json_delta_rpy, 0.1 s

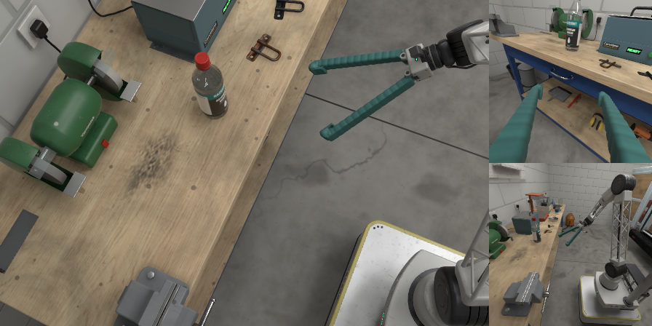R 608 -346 85, 75 43 -50, 50 -86 0, 190. Camera 451 319 1329, 21 -30 -93, -91 -41 -7

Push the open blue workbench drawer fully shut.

{"done": true}
